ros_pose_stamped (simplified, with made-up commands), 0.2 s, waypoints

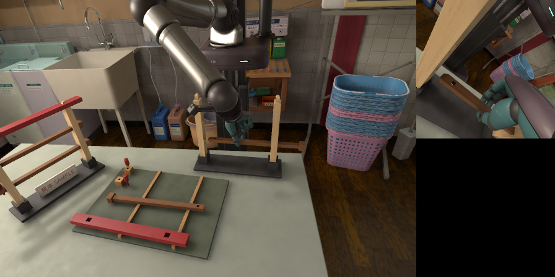R 423 91 113, 1 17 -99, -100 4 -1, 11, tips 15 34 125, 21 60 127, 4 60 126, -10 40 66, -21 39 60. Base. Camera 1118 176 590, -81 -22 -55, -21 97 -8
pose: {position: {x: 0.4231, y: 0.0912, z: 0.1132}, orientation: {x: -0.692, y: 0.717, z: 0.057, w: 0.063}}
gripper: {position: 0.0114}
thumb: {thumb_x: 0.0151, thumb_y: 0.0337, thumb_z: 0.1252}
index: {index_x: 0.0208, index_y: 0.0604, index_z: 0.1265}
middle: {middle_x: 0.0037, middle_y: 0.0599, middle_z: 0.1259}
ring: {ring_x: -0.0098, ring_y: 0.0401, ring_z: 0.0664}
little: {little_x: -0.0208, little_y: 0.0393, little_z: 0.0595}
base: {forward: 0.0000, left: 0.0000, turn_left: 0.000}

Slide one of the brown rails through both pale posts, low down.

pose: {position: {x: 0.4234, y: 0.0886, z: 0.1136}, orientation: {x: -0.691, y: 0.717, z: 0.057, w: 0.063}}
gripper: {position: 0.0000}
thumb: {thumb_x: 0.0161, thumb_y: 0.0474, thumb_z: 0.1210}
index: {index_x: 0.0206, index_y: 0.0568, index_z: 0.1255}
middle: {middle_x: 0.0043, middle_y: 0.0502, middle_z: 0.1213}
ring: {ring_x: -0.0098, ring_y: 0.0401, ring_z: 0.0666}
little: {little_x: -0.0205, little_y: 0.0393, little_z: 0.0595}
base: {forward: 0.0000, left: 0.0001, turn_left: 0.000}
